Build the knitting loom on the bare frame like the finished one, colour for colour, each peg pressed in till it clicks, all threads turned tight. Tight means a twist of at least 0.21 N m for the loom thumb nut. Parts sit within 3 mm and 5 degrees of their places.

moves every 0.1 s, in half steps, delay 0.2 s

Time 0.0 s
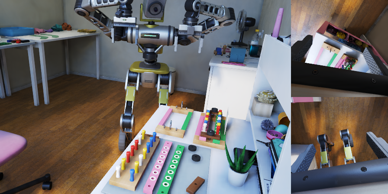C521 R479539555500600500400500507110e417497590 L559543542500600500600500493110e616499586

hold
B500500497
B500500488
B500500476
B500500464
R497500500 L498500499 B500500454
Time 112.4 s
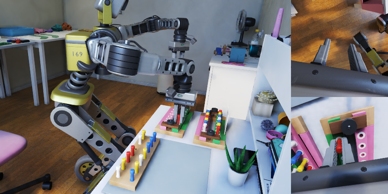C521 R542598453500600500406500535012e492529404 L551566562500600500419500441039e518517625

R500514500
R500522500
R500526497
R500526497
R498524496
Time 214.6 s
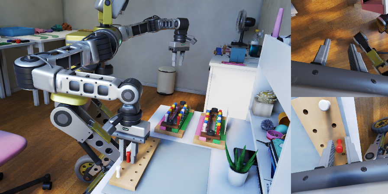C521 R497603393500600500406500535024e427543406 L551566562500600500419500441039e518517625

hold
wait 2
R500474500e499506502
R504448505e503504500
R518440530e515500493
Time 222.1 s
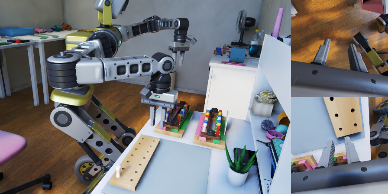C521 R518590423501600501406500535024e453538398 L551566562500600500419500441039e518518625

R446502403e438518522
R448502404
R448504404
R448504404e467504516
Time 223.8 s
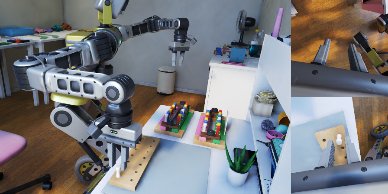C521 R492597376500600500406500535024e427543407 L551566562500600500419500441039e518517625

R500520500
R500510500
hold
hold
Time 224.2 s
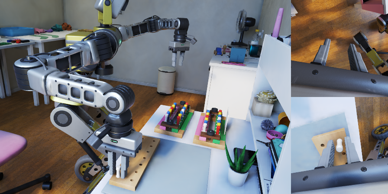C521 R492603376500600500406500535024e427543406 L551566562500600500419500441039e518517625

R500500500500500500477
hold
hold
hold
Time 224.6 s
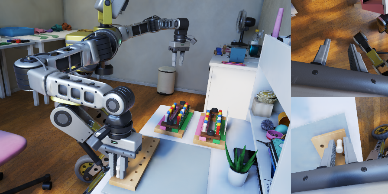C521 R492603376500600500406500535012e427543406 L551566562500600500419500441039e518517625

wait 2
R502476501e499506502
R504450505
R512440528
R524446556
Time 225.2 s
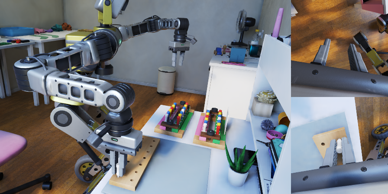C521 R492600376500600500406500535012e427544407 L551566562500600500419500441039e518517625

R535464579e512498494
R539484591e519500491
R542494596e525502488
R541496598e535498485
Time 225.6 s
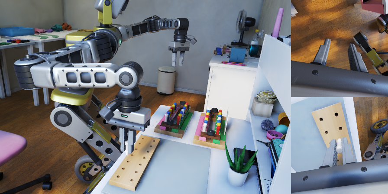C521 R498590389500600500406500535012e428542406 L551566562500600500419500441039e518517625

R542496596e544494482
R542496596e551490480
R541496598e561488479
R541496598
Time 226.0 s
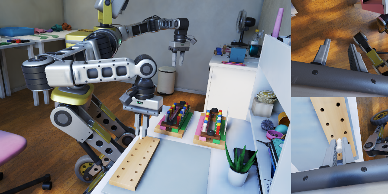C521 R507589410500600500406500535012e435542403 L551566562500600500419500441039e518517625

R544496597
R542496596
R542496596
R542494596
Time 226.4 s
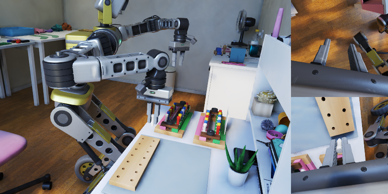C521 R517588431500600500406500535012e451538398 L551566562500600500419500441039e518517625

R543494599
R542494596
R542496596
R542496596e613470548
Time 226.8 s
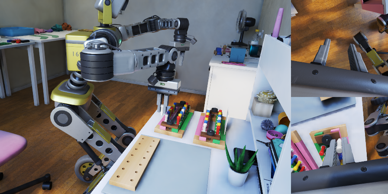C521 R526587452500600500406500535012e475532398 L551566562500600500419500441039e518517625

R542496596
R542494596
R541494598
R541498595
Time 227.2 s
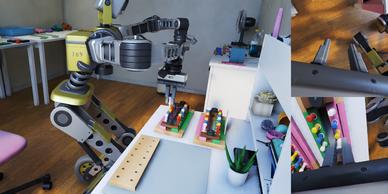C521 R535586473500600500407500536012e500526408 L551566562500600500419500441039e518517625

R536512581
R528528564
R515536535e527508534
R505534511
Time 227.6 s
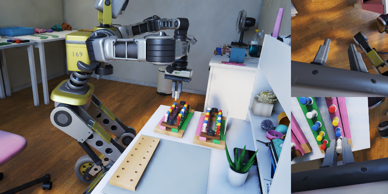C521 R544587492500600500407500535012e518524423 L551566562500600500419500441039e518517625

R501520498
hold
hold
hold
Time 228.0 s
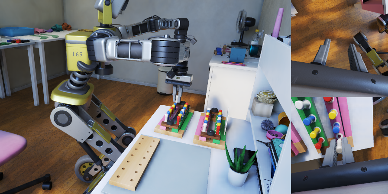C521 R545593495500600500407500536012e522526428 L551566562500600500419500441039e518517625

R500500500
R500502500
R500510500
R500518500
R500522500
R500520500
R500516500
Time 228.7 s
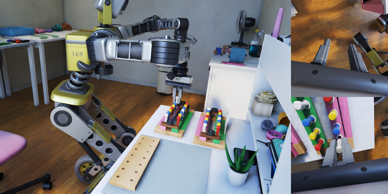C521 R545595495500600500406500535012e522527428 L551566562500600500419500441039e518517625

R500512500
R500510500
hold
hold
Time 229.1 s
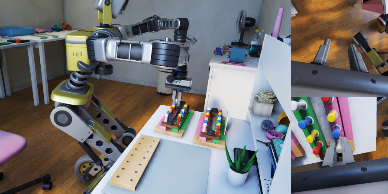C521 R545598495500600500406500535012e522529428 L551566562500600500419500441039e518517625

R500520497
R500530497
R500530497
R498534496
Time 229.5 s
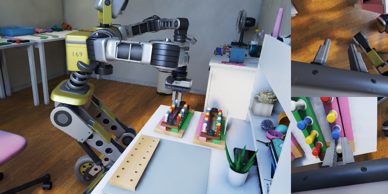C521 R545599495501600500406500535012e522529428 L551566562500600500419500441039e518517625

hold
R499524494
R500512497
R500502497
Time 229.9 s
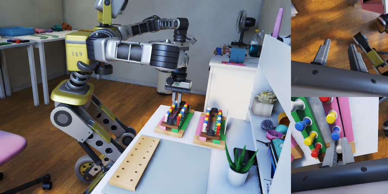C521 R545600495501600501406501535012e522530428 L551566562500600500419500441039e518517625

R501498498
hold
hold
hold
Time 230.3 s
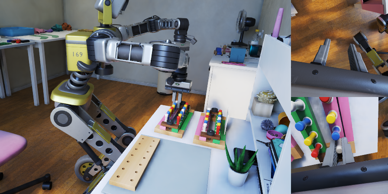C521 R545600495500600500406500535012e522530428 L551566562500600500419500441039e518518625

R500500500
R500500500500500500512
hold
hold
hold
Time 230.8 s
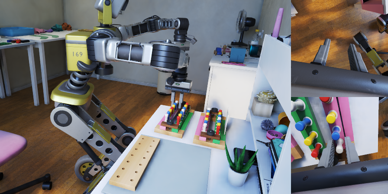C521 R545600495500600500407500536024e522530428 L551566562500600500419500441039e518517625

R500498500
R500482500
R500462500
R502440497
R505426493499500502540
R512422486500500500540e487460491
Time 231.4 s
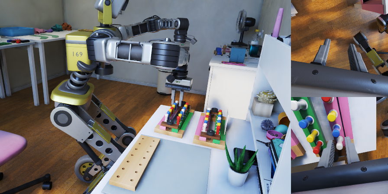C521 R545596495500600500407500536024e522528428 L551566562500600500419500441039e518517625

R518428481500500500540
R518444481500500500527
R514464488
R507482493
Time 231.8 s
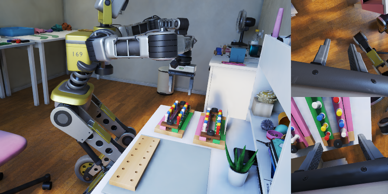C521 R548580492500600500407500535078e519521426 L551566562500600500419500441039e518517625

hold
hold
hold
hold
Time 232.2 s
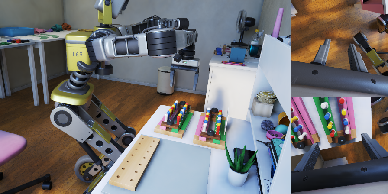C521 R549575490500600501406500535091e518519425 L551566562500600500419500441039e518517625

hold
hold
hold
hold
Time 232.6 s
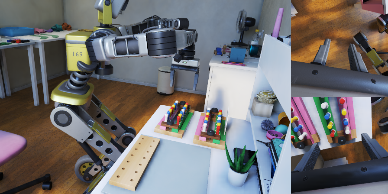C521 R550575490500600500406500535091e518519425 L551566562500600500419500441039e518517625

hold
hold
hold
hold
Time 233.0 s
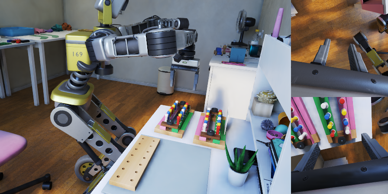C521 R549575490500600500406500535091e518519425 L551566562500600500419500441039e518517625

done
